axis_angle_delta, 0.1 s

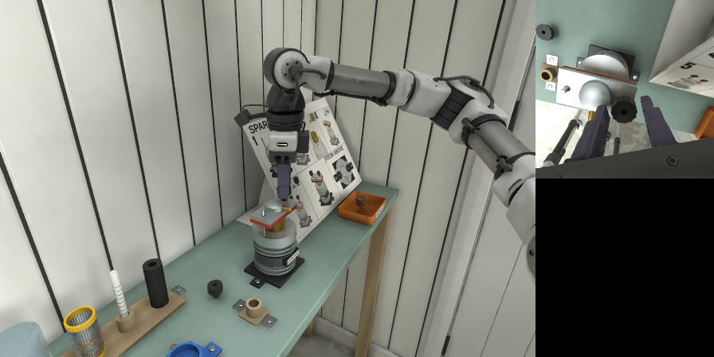R 677 63 173, 1 0 -100, 65 -76 1, 38. Camera 276 469 445, 68 -61 -41, -67 -74 -2

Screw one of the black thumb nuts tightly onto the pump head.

position: 0.0 0.0 0.0; rotation: 0.00 0.00 1.00 27.3
